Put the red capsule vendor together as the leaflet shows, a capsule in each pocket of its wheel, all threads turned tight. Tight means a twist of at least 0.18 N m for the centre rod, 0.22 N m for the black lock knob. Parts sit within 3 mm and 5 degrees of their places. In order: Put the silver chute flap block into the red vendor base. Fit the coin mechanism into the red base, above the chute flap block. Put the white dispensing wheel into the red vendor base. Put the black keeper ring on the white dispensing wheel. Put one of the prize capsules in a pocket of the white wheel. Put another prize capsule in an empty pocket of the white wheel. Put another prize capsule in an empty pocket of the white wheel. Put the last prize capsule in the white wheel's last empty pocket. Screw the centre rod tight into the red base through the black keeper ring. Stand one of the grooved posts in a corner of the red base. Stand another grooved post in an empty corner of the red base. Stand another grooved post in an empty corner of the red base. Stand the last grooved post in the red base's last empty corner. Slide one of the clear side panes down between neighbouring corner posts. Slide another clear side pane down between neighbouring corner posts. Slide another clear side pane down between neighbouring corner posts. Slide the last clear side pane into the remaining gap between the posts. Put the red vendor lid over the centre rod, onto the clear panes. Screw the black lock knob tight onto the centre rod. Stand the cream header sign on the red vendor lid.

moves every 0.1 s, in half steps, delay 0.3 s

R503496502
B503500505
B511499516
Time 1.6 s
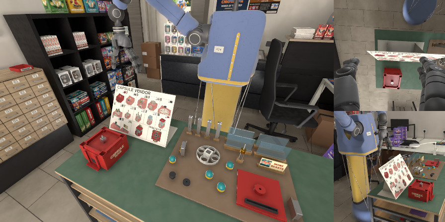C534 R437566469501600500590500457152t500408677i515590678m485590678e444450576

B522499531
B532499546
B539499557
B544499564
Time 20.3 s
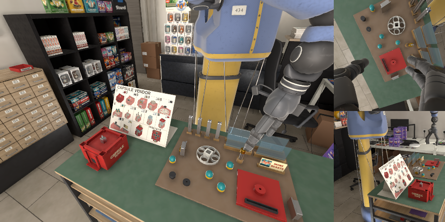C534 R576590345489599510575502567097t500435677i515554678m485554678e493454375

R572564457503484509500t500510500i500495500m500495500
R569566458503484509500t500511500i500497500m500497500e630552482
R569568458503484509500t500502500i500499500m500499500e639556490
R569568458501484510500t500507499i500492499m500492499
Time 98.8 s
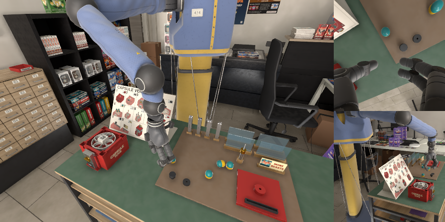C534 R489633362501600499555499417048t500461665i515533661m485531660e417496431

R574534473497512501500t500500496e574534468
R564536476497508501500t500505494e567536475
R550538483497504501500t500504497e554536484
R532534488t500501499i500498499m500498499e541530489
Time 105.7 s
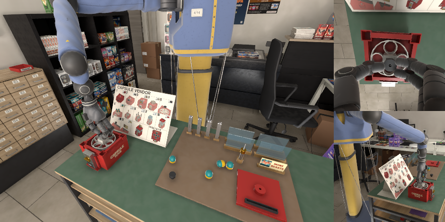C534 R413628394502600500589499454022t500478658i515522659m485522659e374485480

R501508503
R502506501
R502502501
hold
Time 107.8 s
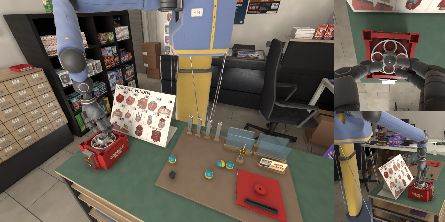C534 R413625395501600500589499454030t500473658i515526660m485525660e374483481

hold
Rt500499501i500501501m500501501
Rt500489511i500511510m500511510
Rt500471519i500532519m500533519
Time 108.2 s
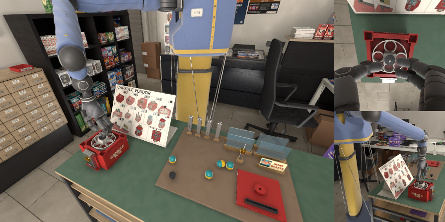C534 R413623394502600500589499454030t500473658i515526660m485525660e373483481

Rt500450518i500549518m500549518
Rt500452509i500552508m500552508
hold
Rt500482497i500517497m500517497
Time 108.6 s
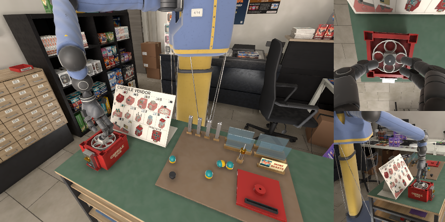C534 R413623395501600500589499454070t500454673i515546675m485546675e373483481

hold
hold
R506486502m500501500
R512476501t500504500i500496500m500495500
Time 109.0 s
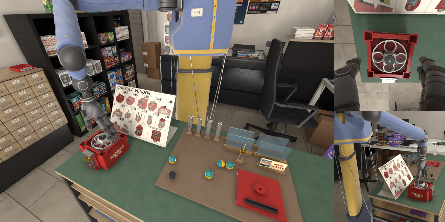C534 R413623394502600500589499454152t500411678i515589679m485589678e373483481

R520474499t500512500i500488500m500487500
R531476497500498500500t500512500i500488500
R547482495502494501500t500510500i500489500m500489500
R559488491502490501500t500507500i500489500m500489500
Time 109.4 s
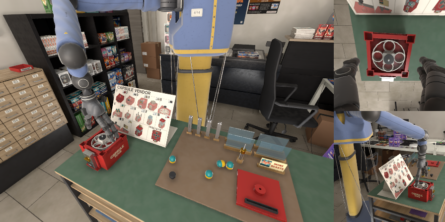C534 R415621394501600500589499453152t500411677i515588678m485587678e373482481

R570494489500484500500t500506500i500489500m500488500e523496458
R574498490500480500500t500506500i500489500m500488500e527496453
R579502490500476500500t500506500i500489500m500488500e529502450
R580508489501474498500t500507499i500489500m500488500e533508447
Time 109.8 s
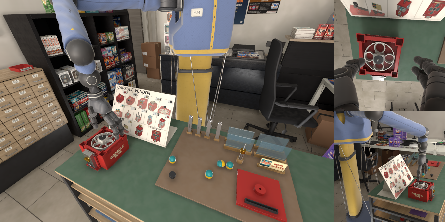C534 R425618392501600501591499459125t500424677i515572678m485571678e376481476

R580510489501474498500t500508499i500489500m500488500e536510447
R579510490500472500500t500508500i500489500m500488500e538506446
R579512490500472500500t500509500i500488500m500488500
R578512488500472500500t500509500i500488500m500488500
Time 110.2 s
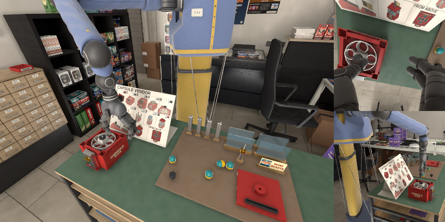C534 R442619389501600501597499476103t500433677i515559678m485557678e382481466

R578514488498472499500t500510500i500488500m500488500
R580514489498472499500t500509500i500488500m500488500
R579516490500474500500t500511500i500488500m500489500e551512445
R578516488500474500500t500512500i500494500m500495500e556510446
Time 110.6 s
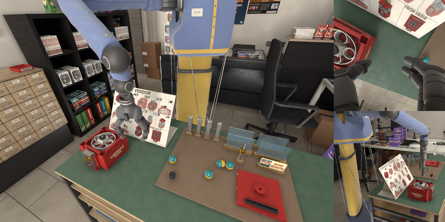C534 R459623386501600502600499498078t500443677i515545678m485543678e392482454

R577516489500472500500t500512500i500494500m500496500e554512452
R577516489498472499500t500512500e553512454
R576526491498476499500t500503499i500496499m500496499e552522458
R572526490500478500500t500511497i500490497m500490497e553526461
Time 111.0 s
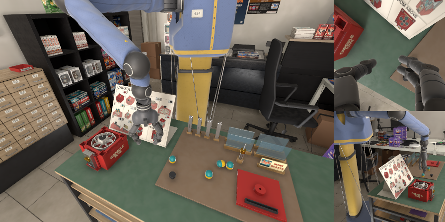C534 R476627383500600502598499519054t500456677i515533678m485532678e403485442

R567524490500482500500t500502500i500498500m500499500e555520462
R560532492498486499500t500510498i500494499m500495499e547526469
R548532494498492499500t500500501i500505501m500506501e541524475
R536530497500496500500m500504501e531524482
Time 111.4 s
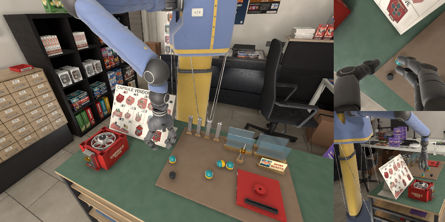C534 R492633380500600502593499537037t500467675i515526677m485525677e415488432

R522526500i500505501m500505501
R512522501
R504514501498500499500
R502510501
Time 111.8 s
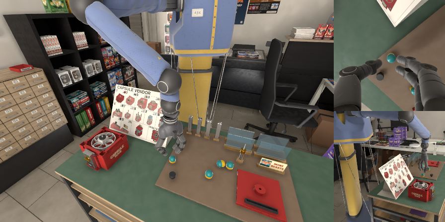C534 R501640379500600503591499542038t500469676i515529678m485529678e425492425

R502504501
R503502502
hold
hold
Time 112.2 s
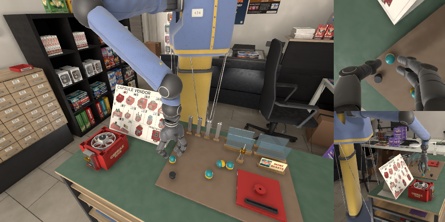C534 R502644378501600502591498542039t500468676i515530678m485530678e426496425

hold
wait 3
R501514503497498501500
R502530504
R502532504
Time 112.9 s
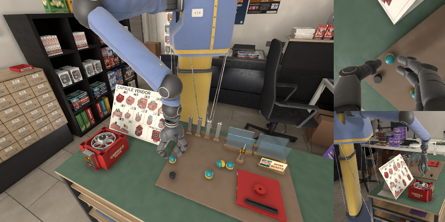C534 R502645378501600502591498542039t500468676i515530678m485530678e426496425

R502524501498500499500
R502512501
R501504503t500503500i500496500m500496500
Rt500511500i500489500m500489500
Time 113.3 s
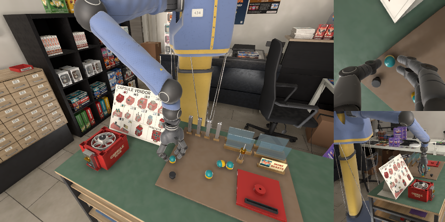C534 R502650379501600501590499543039t500468676i515530678m485530678e427500425

Rt500506499i500494499m500495499
R503498502t500501500i500498500m500498500
Rt500501500i500498500m500499500
Rt500514496i500489497m500489497
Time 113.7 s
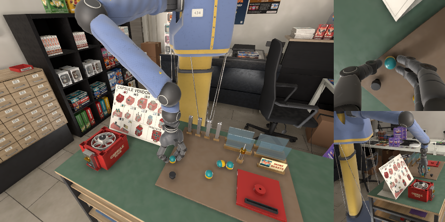C534 R502652378501600501590499543032t500472676i515527678m485527678e427501425

Rt500525490i500480493m500480493
Rt500529486i500477490m500477490
R501494503t500526488i500479492m500478492
R495478504t500525489m500479492
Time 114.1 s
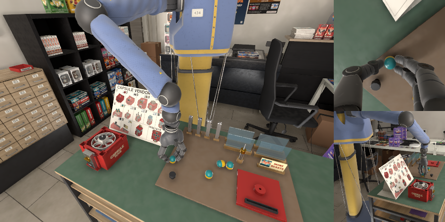C534 R502652378501600501590499543023t500477676i515522678m485523678e427501425

R488460504500498500500t500524489e484472506
R471446507500494500500t500524490i500480493
R454438510500490500500t500523490i500481493m500480493
R432438515502484501500
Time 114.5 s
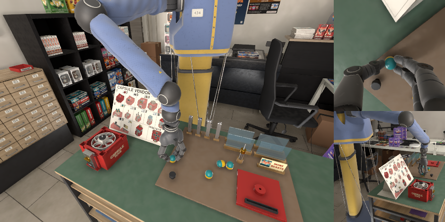C534 R501651379501600501590499543020t500479675i515520677m485521677e426500426

R416438518502476501500e440452539
R403444522502470501500t500522491i500482493m500481493e434450547
R396450522502466501500
R392454521502464501500t500521491m500482493
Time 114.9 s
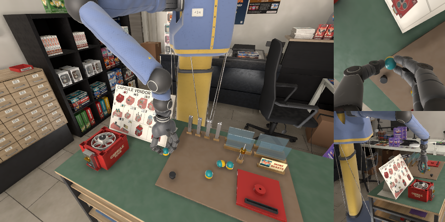C534 R491638381501600500587499550020t500479675i515520677m485521677e416490431

R390458525502464501500e420494576
R390460525502464501500i500483493e425500580
R387464525502462501500e428504582
R388464523502462501500
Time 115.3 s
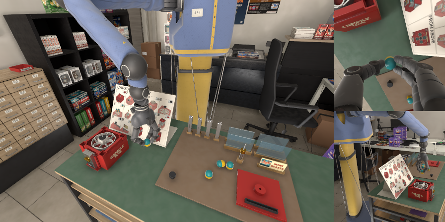C534 R468628385501600501571499570020t500478675i515520677m485521677e400480444

R390468525501464503500
R389468522499466502500
R390476525502468501500
R395490523502472501500e462512564
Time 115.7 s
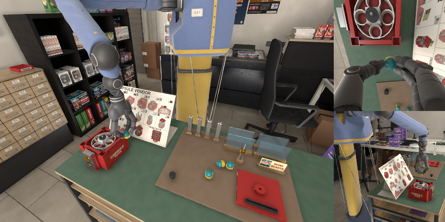C534 R443620391501600502548498587020t500478675i515520677m485521677e384479463

R406504521501478503500e470518552
R426520517501486503500
R449530511499492502500
R471532507499496502500
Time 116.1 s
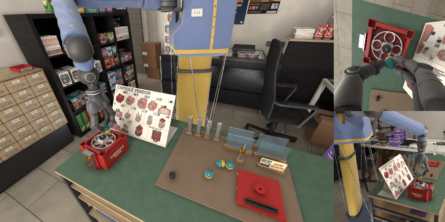C534 R419616395501600502526498597020t500478675i515520677m485521677e374478480

R487526505
R496518502
R501510503
R503502502
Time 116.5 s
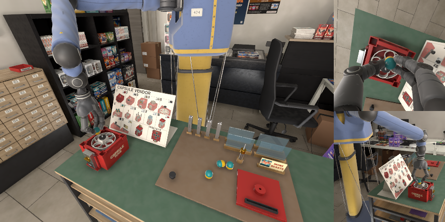C534 R406622398500600502518498598020t500478675i515520677m485521677e372481485

hold
hold
hold
hold
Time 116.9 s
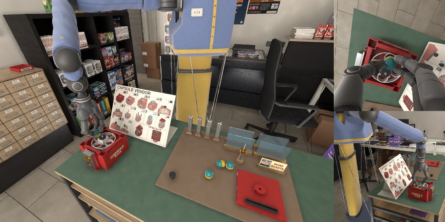C534 R405625398499600502518499598020t500478675i515520677m485521677e372483484

hold
R502510501
R502520501
R503520502
R503514502
R502508504
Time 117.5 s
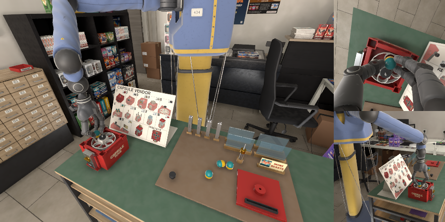C534 R405627398499600502518499598020t500478675i515520677m485521677e372483484

R501502503
hold
R503498502
hold
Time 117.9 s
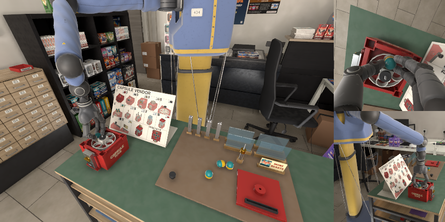C534 R405631398499600502518499598020t500478675i515520677m485521677e373485483

hold
Rt500516494i500487496m500486495
Rt500505499i500496499m500495499
Rt500499500i500501500m500501500
R501496503t500498500i500502500m500502500
Rt500498499i500503500m500503500
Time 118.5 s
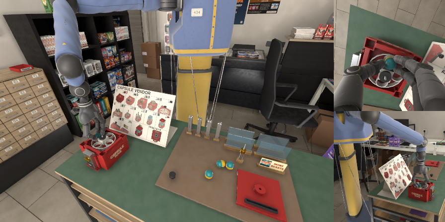C534 R405631398499600501518499598020t500478675i515520677m485521677e373485482

Ri500503500
Rm500502500
Ri500502500
R503494502
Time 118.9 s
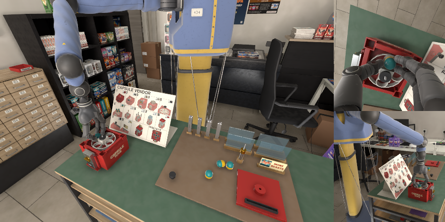C534 R405631398499600501518499598026t500475676i515522677m485524678e373485483

R504482501i500502500
R507468500t500499501i500502500
R519460496t500498501m500501500
R536458493500498500500t500494501i500505501m500505500e507484483
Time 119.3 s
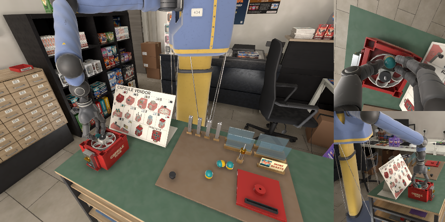C534 R405631398499600502518499598028t500475675i515524677m485525678e373485483

R559464487500494500500
R582472478500492500500
R601484472502488501500i500502500
R612492469502484501500e545500422
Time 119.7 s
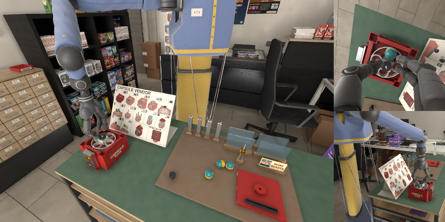C534 R410623397500600501517499599034t500471676i515528678m485528678e373482483

R618498468500482500500e549500420
R620504468498480499500e554504420
R622508469501478498500
R620508468501476498500
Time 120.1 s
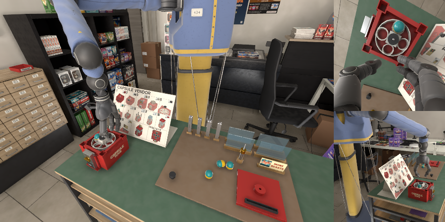C534 R433620390499600501507499600039t500469676i515530678m485530678e380481470

R622508466498476499500
R620510468498476499500e577510422
R622512469500476500500
R622510466500476500500
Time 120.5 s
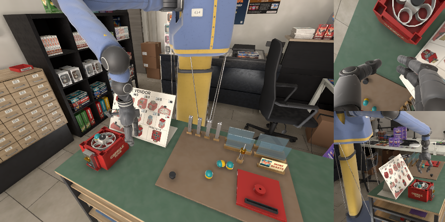C534 R459622382499600502490498599039t500469676i515530678m485530678e393482452

R620510468498476499500
R620510468498478499500e590514438
R621512470497478501500e596514439
R620510468497476501500e601514443
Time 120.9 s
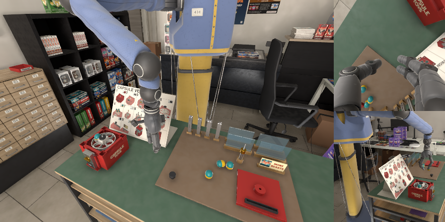C534 R485626374499600502471498596039t500469676i515530678m485530678e412484434

R620512468500476500500
R620516468500480500500
R614524470498484499500
R605530472498486499500
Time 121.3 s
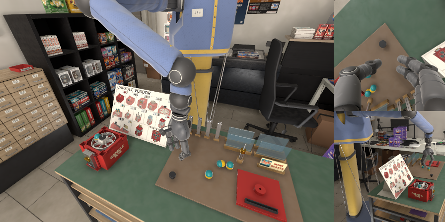C534 R511629366499600501455498589039t500469676i515530678m485530678e433487420

R588536477498490499500
R569538484497494501500
R544536491
R525528495e535522495
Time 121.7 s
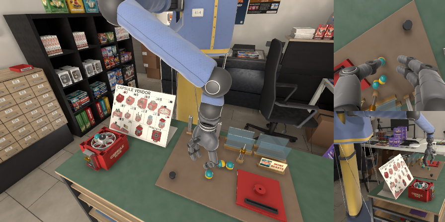C534 R536635359499600502444498583039t500469676i515530678m485530678e456493411

R510520499498500499500
R504510501
R502504501
hold
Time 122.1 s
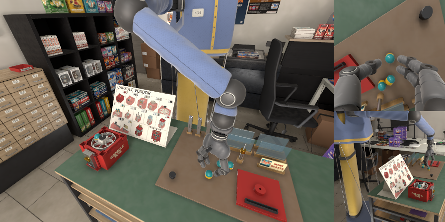C534 R544643356498600501443498582039t500469676i515530678m485530678e469499408

hold
hold
hold
R501498503
hold
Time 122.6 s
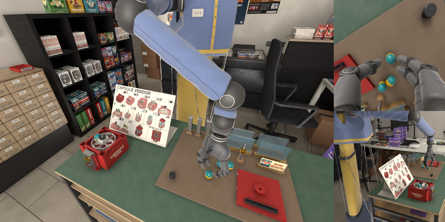C534 R544645356499600501442499582039t500469676i515530678m485530678e469500408

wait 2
R499514504
R498530506
R499532504
R501522503
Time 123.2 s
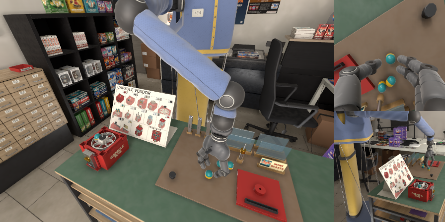C534 R544645356499600501442499582039t500469676i515530678m485530678e469500408

R501514503
R502506501t500503500i500496500m500496500
Rt500511500i500489500m500489500
Rt500507499i500494499m500495499
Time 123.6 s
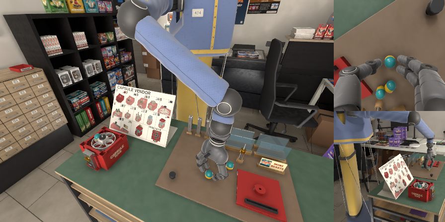C534 R544651357499600501443499582039t500469676i515530678m485530678e470505409

Rt500501500i500498500m500498500
Rt500501500i500498500m500499500
Rt500514496i500489497m500489497
Rt500525490i500480493m500480494
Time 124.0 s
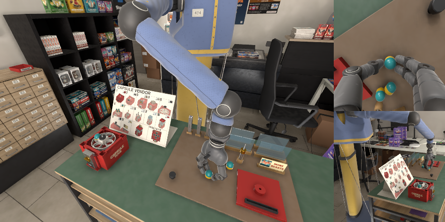C534 R544652357499600501442499582025t500476676i515523678m485524678e471505409

Rt500529486i500477490m500477491
R499494504t500526488i500479492m500479492
R489480505t500524489
R477466506t500523490i500481493m500481493
